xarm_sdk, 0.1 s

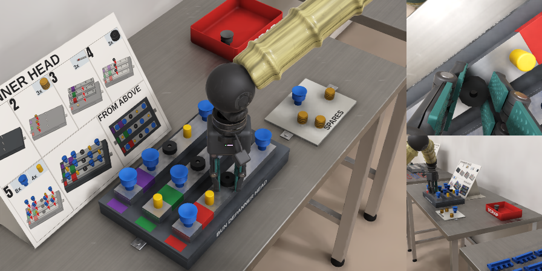R 614 -152 934, 0 0 -100, 93 37 0, 28. Base. Camera 343 642 1871, 27 -66 -70, -93 -38 0
arm.set_servo_cartesian([613.8, -152.0, 933.7, -179.8, 0.2, 111.9])
arm.set_gripper_position(216)
base.move(0.0, 0.0, 0.0)

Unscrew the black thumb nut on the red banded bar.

arm.set_servo_cartesian([614.0, -152.4, 934.4, -179.8, 0.1, 140.0])
arm.set_gripper_position(128)
